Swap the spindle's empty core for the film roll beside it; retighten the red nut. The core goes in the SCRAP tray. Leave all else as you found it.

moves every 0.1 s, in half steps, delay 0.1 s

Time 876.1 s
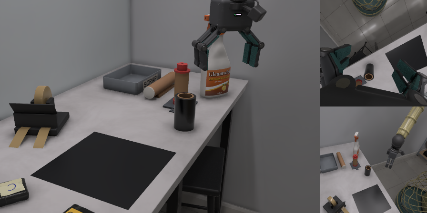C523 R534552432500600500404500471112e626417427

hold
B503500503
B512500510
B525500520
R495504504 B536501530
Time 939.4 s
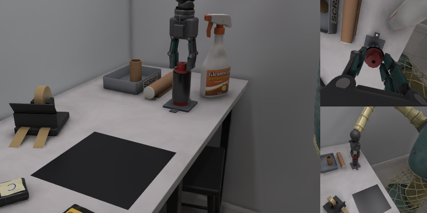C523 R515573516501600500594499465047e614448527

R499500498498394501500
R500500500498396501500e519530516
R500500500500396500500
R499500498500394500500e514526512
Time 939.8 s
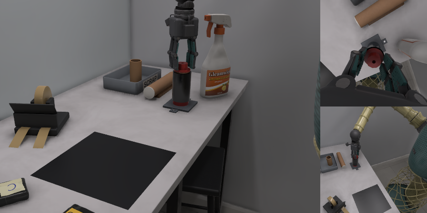C523 R515573516501600500586500550047e618456531

R499500498498394501500
R500500500498396501500e516526511
R500498500498394501500
R499500498500414500500
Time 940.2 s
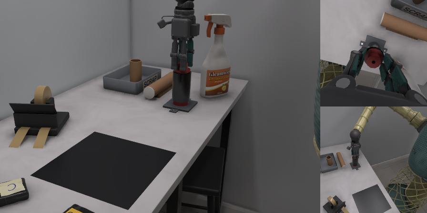C523 R515573516500600500524500597047e621461533

R500500500500456500500e506512505
R499500498500508500460
R500500500500560500460
R500500500500594500460e492480493
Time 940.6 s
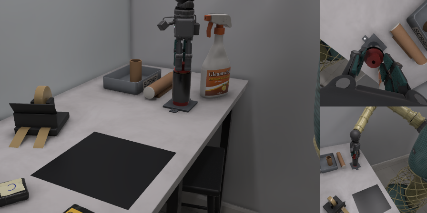C523 R515573516501600500506500600044e620461533

R499498498502606499465e491478492
R499498498502606499500e481464484
R499498498502606499500e470440473
R499498498502606499500
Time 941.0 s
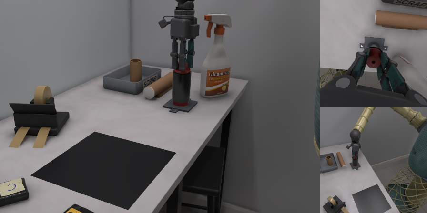C523 R515573516500600499575500567030e617453530

R499498498502606499500
R499498498502606499500e476464478
R499498498500604497500
R499498498500606497500e472464476
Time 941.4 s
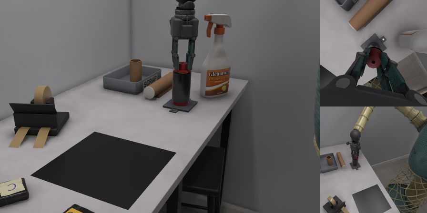C523 R515573516500600500600500493030e612445525

R499498498502608496500
R499498498500610497500e464460469
R499498498500610497500e466462468
R499498498500610497500
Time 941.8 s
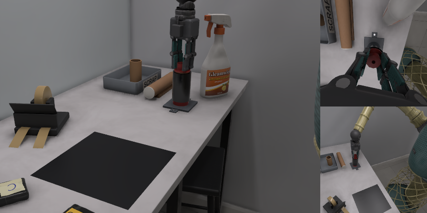C523 R515573516499600500564500423030e605436518

R499498498500610497500e458460461
R499498498500610497500
R499498498500612497500
R499498498500612497500e450462450
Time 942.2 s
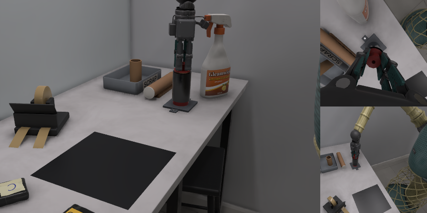C523 R515573515500600500486500401030e595427509

R499498498500610497500
R499498498499610498500
R500498500500610497500
R500498500502610499500e448474441
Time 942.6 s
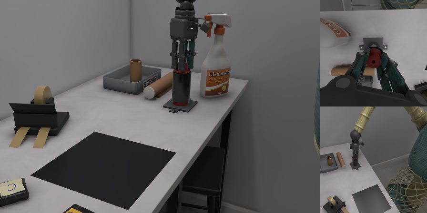C523 R515573515500600500418500443030e585419497

R500498500502610499500
R500498500500610497500
R500498500500610497500
R500498500502610496500e448490441
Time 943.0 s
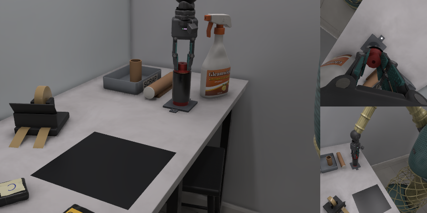C523 R515573515499600499403499523030e574415485

R500498500502604496500e457494450
R500498500500598497500
R500498500500600497500
R500498500500604497500e450500443
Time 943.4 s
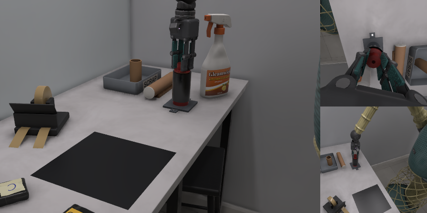C523 R515574515499600500447500585030e565414474

R500498500500610497500
R500498500500610497500
R500498500500606497500e464508455
R500498500500600497500e483506480
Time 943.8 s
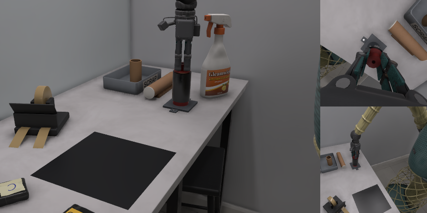C523 R515574515499600500526500597030e556415463

R500498500500582497500e493502490
R500498500499544498500
R500498500499512498500
hold
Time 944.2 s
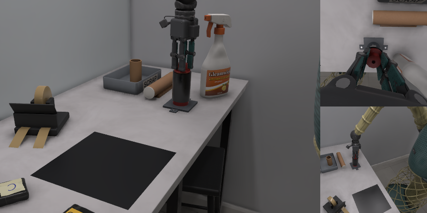C523 R515574515500600500567500574030e555416463

hold
R500498500499452498517
R500498500499406498500
R500500500499390498500e547494560
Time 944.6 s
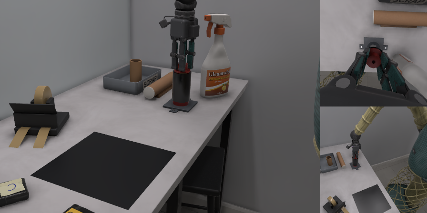C523 R514573515500600500549500587046e559415467

R502502499500388500500
R500500500498390501500
R499498498497390500500
R499498498497390500500e553508560
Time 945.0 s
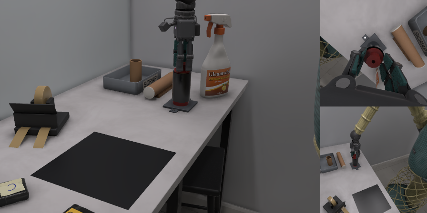C523 R515573515500600500468500595047e569415480

R500500500498390501500
R500500500498390501500e554514562
R500500497500390500500
R499500498500390500500e554522562
